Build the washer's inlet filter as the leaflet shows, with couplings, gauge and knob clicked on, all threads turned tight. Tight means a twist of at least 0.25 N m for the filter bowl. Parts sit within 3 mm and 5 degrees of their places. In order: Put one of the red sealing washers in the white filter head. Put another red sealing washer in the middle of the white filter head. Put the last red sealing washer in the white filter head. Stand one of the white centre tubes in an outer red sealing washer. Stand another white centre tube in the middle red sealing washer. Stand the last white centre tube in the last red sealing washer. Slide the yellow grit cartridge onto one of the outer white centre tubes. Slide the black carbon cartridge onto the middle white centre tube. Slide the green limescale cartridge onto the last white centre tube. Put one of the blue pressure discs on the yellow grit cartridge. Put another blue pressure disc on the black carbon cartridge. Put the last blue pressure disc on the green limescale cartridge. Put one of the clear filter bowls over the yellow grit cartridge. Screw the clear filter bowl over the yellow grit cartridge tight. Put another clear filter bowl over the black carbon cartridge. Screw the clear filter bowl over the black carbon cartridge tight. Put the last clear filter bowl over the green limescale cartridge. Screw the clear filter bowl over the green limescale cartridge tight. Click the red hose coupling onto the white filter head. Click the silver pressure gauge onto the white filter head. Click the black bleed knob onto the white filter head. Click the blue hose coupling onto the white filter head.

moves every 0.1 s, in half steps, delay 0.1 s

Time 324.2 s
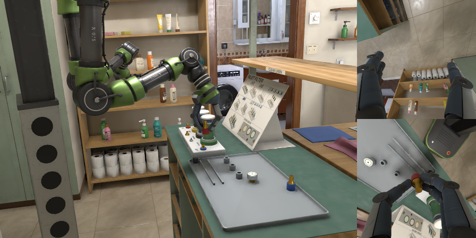C515 R520579519496600501411496546014t500484644i512516647m488514646e433542484 L426574672510598516402507519126t500575645i512426647m488426647e395543589

R481462637504482500500
R481464637502482502500
R481466637502484502500
R483468637502484502500
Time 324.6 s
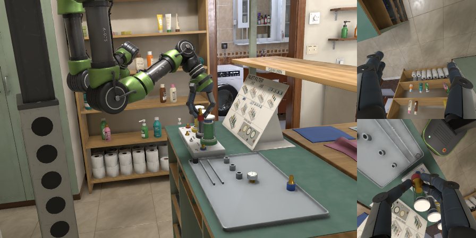C515 R517573542496600501407496537014t500484644i512516647m488514646e443543489 L425574672510598516402507519126t500575645i512426647m488426647e395543589

R483470637502484502500
R481472637502482500500
R481478637502482500500
R481482637502482500500t500517493m500485493
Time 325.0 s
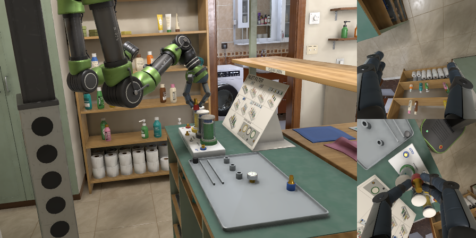C515 R515569566496600501404495528014t500484644i512516647m488514646e453542502 L426574673510598516402507519126t500575645i512426647m488426647e395543589

R481488637502482500500
R481494637502482500500
R481502637502482500500
R481512637502484500500
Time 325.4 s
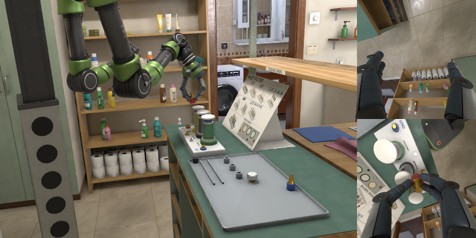C515 R512567587495600501402495519014t500484645i512516647m488514646e459539517 L425574673510598516402507519126t500575645i512426647m488426647e395543589

R482526633502484502500
R482542627502484500500
R483562615502484500500
R487584599502486500500
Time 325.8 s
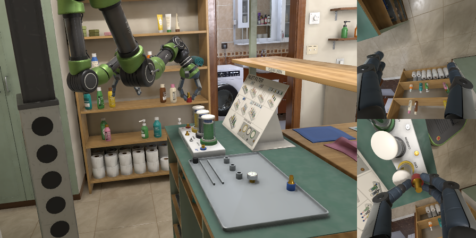C515 R509572613495600500400495508014t500484645i512516647m488514646e462532533 L425574673510598516402507519126t500575645i512426647m488426647e395543589

R489600579502490500500
R493608554502494500500
R495602532
R497586514
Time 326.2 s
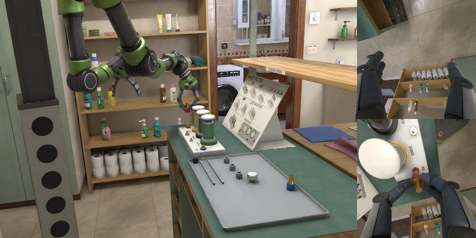C515 R507589626494600499400494502014t500484645i512516647m488514646e464524545 L425574673510598516402507519126t500575645i512426647m488426647e395543589

R498560504
R500532498502498498500
hold
hold
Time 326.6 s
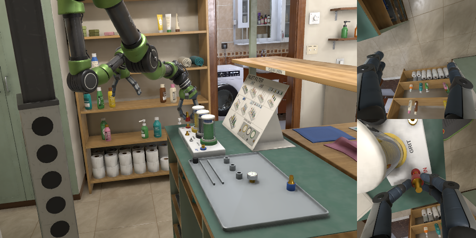C515 R507599628495600500400495501014t500484645i512516647m488514646e465521549 L425574673510598516402507519126t500575645i512426647m488426647e395543589

R498500496502500500500
hold
hold
hold
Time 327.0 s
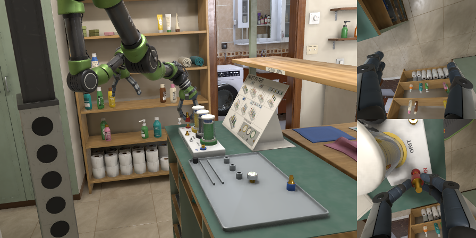C515 R507599628495600500400495501014t500484645i512516647m488514646e465521548 L425574673510598516402507519126t500575645i512426647m488426647e395543589

R500502498498500502500
R500508498498500504500
R502510498498500504500
R500512498498500504500
R500512498498500504500
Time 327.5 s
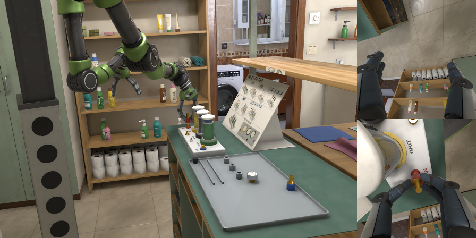C515 R507600628493600499400493501014t500484645i512516647m488514646e466520549 L425574673510598516402507519126t500575645i512426647m488426647e395543589

R498512498
R500512498500500502500
R500512498
R498512496
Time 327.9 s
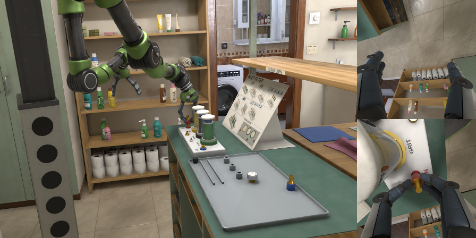C515 R507603628491600498400491501014t500484645i512516647m488514646e467518552 L425574673510598516402507519126t500575645i512426647m488426647e395543589

R498514496t500516494
R498516498
R500518498
R500518498
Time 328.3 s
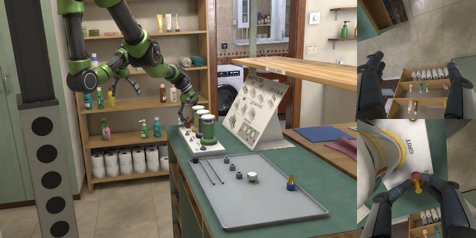C515 R507604628491600498400491501014t500483645i512516647m488514646e467516553 L425574672510598516402507519126t500575645i512426647m488426647e395543589

R498520496
R498524496
R498526496t500518492m500487495
R498530496
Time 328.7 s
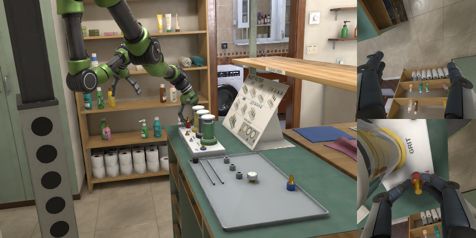C515 R507605628491600498400491501014t500484644i512516646m488514645e468514555 L425574672510598516402507519126t500575645i512426647m488426647e395543589

R498526498
R500500500
R498498498
hold
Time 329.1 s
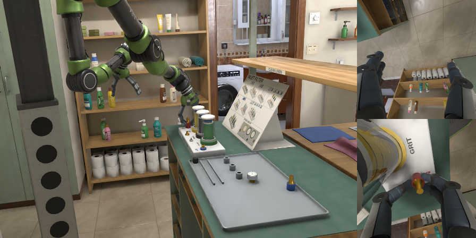C515 R507607628491600498400491501014t500485643i512517646m488515646e469513556 L425573672510598517402507519126t500575645i512426647m488426647e395543589

hold
hold
hold
R496498500
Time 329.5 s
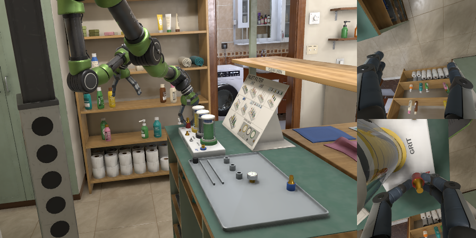C515 R507606628491600498400491501014t500485643i512517647m488515646e468515554 L425574673510598516402507519126t500575645i512426647m488426647e395544589

R496494500500500500500
R496492500
R498490500
hold
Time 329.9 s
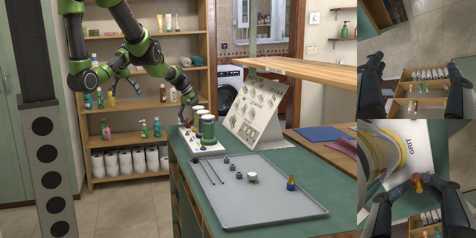C515 R507606628491600498400491501014t500485644i512517647m488515646e468515554 L425574673510598516402507519126t500575645i512426647m488426647e395544589

hold
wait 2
Rt500509497i500492498m500493498
R498490500t500501500i500499500m500500501
Rt500499500i500501500m500501500
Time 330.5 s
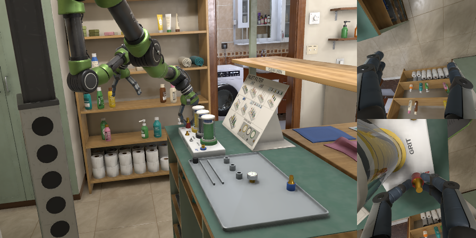C515 R507606628491600497400491501015t500484644i512517647m488515646e467516554 L425574673510598516402507519126t500575645i512426647m488426647e395543589

R498486498t500498499i500502499m500503499
R498470498t500497499i500503499m500504499
R498450496t500492500i500508499m500509500
R501422492t500489501i500510499m500511500
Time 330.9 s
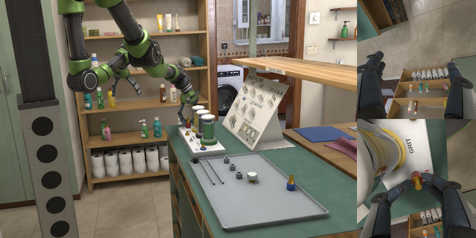C515 R507604628491600498400491501020t500481644i512519647m488517646e467517553 L425574673510598516402507519126t500575645i512426647m488426647e395543589

R503398486500502500500t500492501i500508500
R506378476t500495501i500504500m500505500
R507370467500504500500
R513374449498506500500
